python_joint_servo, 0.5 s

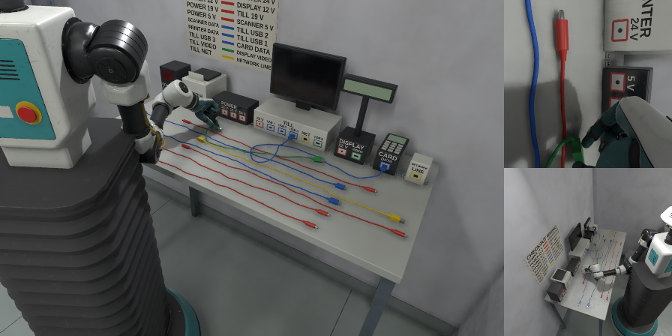R joints 18 -6 76 -45 -64 -5, 523 -306 22, -12 -66 -74, 99 -4 -13, 9, tips 15 30 124, 16 63 125, 6 44 74, -10 40 65, -22 40 59. Torso joints 433. Base. Camera -674 -466 695, 81 1 -59, 3 -100 3
arm.servo_j([0.315, -0.110, 1.322, -0.792, -1.116, -0.082])
arm.gripper.move(0.009)
arm.move_thumb(0.015, 0.030, 0.124)
arm.move_index(0.016, 0.063, 0.125)
arm.move_middle(0.006, 0.044, 0.074)
arm.move_ring(-0.010, 0.040, 0.065)
arm.move_little(-0.022, 0.040, 0.059)
torso.move(0.433)
base.move(0.000, 0.000, 0.000)

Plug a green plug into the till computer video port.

arm.servo_j([0.261, -0.081, 1.378, -0.770, -1.043, -0.111])
arm.gripper.move(0.013)
arm.move_thumb(0.015, 0.028, 0.124)
arm.move_index(0.015, 0.067, 0.125)
arm.move_middle(0.006, 0.043, 0.073)
arm.move_ring(-0.010, 0.039, 0.065)
arm.move_little(-0.021, 0.039, 0.060)
